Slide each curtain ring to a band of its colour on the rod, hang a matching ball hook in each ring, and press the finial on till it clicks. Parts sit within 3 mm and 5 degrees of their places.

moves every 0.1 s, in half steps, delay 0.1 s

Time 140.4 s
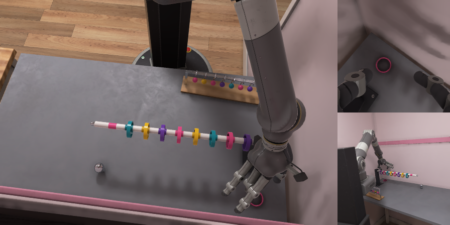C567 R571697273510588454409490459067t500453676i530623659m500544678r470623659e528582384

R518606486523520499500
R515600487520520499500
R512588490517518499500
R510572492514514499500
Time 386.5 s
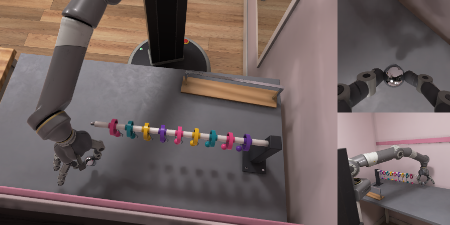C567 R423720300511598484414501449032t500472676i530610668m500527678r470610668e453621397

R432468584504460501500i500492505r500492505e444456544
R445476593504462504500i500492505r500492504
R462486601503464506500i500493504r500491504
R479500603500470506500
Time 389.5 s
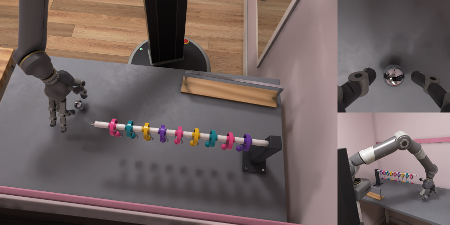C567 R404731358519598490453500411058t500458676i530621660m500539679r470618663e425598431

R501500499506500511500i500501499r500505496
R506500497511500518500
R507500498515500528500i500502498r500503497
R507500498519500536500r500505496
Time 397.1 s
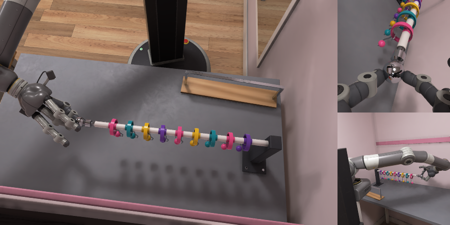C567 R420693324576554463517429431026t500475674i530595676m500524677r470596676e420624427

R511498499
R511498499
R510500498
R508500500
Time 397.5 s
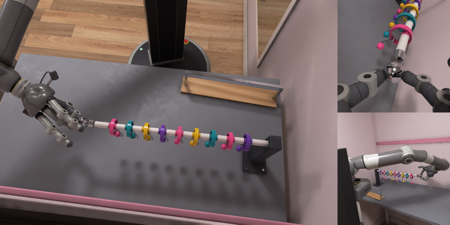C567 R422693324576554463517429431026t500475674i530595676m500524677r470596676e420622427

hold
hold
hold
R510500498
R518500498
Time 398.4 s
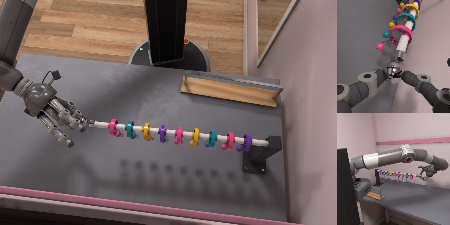C567 R423693324575555462517429431026t500475674i530595676m500524677r470596676e419619429

R528502496
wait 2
R521502498
R513500498
R504500498
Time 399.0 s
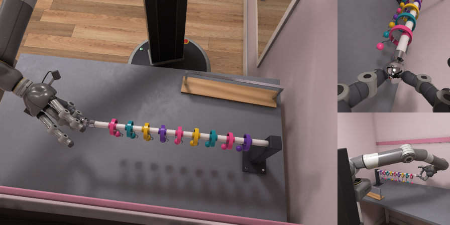C567 R423693324575555463517429431026t500475674i530595676m500524677r470596676e419620428

R497500500
R497500500
R496500502
hold
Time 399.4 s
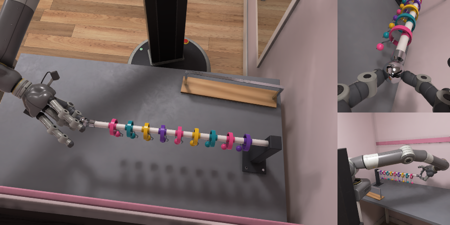C567 R423693324576554464517429431026t500474674i530595676m500523677r470596676e420622427

R496500502
Rt500529487m500455475r500499500
Rt500510497m500483495
Rt500499500m500501500r500501500
R496502502t500498500m500501500r500501500
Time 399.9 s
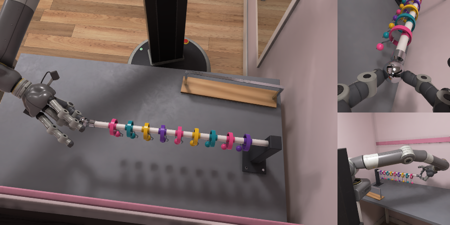C567 R422693324576554463517429431028t500474674i530595676m500525678r470595676e420622427

R500502500t500497500m500502500
R500500500t500496500m500502499
Rt500487501i500514493m500513500r500514492
Rt500483501i500520489m500519500r500521487
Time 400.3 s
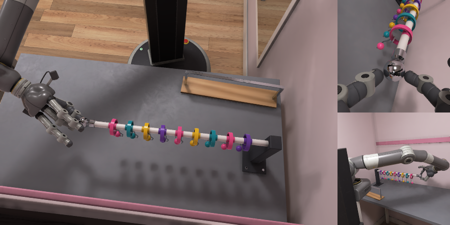C567 R422693324576554463517429431039t500468675i530598675m500530678r470599675e420622428

Ri500522486m500514500r500520487
Ri500516489r500514490
Ri500511491r500509493
Rr500506495
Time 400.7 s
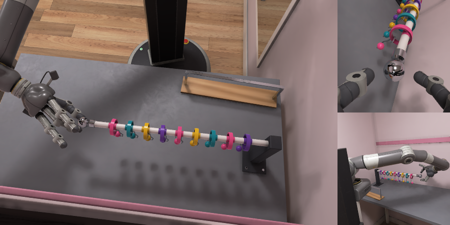C567 R422693324576554463517429431065t500455675i530620661m500544678r470620661e420622428

R499498501i500503497r500503497
R483486509i500502498
R468472520
R465458533r500504496
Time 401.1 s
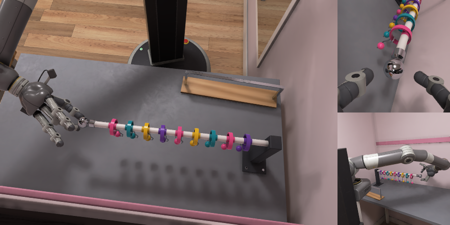C567 R419691325576554463517429431066t500455675i530624657m500544678r470622660e419621428

R474446547
R489436560
R502432569
R507442561
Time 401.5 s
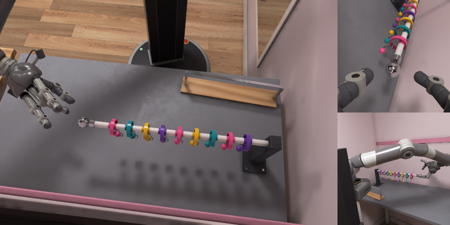C567 R415679336575554463517429431066t500455675i530624657m500544678r470622660e416611437

R508458545
R505480521
hold
R500500500
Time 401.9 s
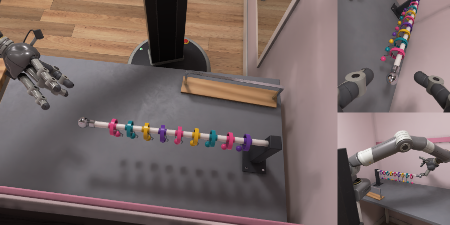C567 R416671344575554463517429431066t500455675i530624657m500544678r470622660e416599447

hold
hold
hold
hold
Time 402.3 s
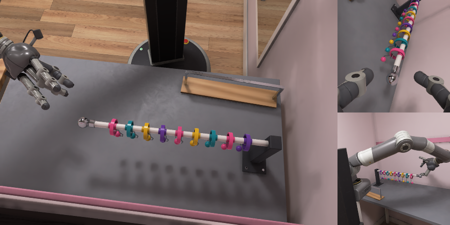C567 R416671345576554463517429431066t500455675i530624657m500544678r470622660e416599447

hold
hold
hold
hold
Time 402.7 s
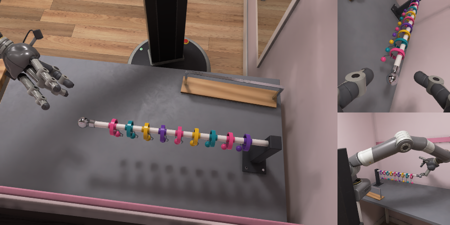C567 R416671345576554463517429431066t500455675i530624657m500544678r470622660e416599447

hold
hold
hold
hold
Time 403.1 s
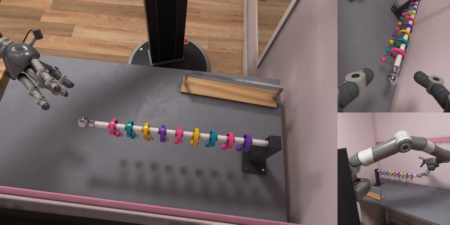C567 R416671345576554463517429431066t500455675i530624657m500544678r470622660e416599447

done
